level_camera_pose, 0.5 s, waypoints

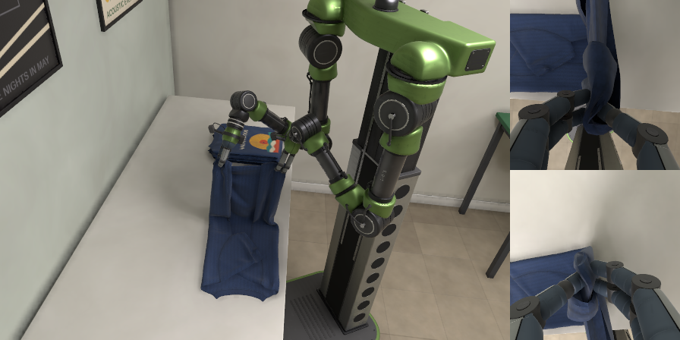R -78 883 1240, -29 96 4, 10 -1 99, 2, tips 0 -16 144, 12 3 146, -12 2 146. L 138 883 1221, -30 95 4, 10 -1 100, 1, tips 0 6 145, 12 -12 147, -12 -13 146. Base. Camera 1175, 3 59 80, 100 -5 0
R481721560471596504510499599002t500500500i500500500m500500500 L534721555470595504510499600001t500500500i500500500m500500500 B500500500

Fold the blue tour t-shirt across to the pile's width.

R481721561471596503510500599000t500528485i500478487m500476486 L534721557470595503510500600000t500470480i500527487m500524489 B499497500
